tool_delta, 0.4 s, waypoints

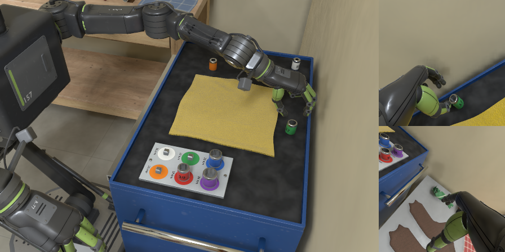R -213 609 326, 0 100 0, 96 0 -27, 96, tips 15 -12 123, 24 105 124, 6 106 125, -10 40 66, -21 39 60. L 279 639 717, 33 94 -7, -92 34 21, 39, tips 15 -20 124, 24 -74 125, 6 -73 125, -10 -40 66, -21 -39 59. Base. Camera 1674, 0 70 72, 100 0 0

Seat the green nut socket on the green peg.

R500500500t500500500i499500500m500500500r500500500l500500500 L501503506500500500501t500500500m500500500r500500500l500500500 B500500500
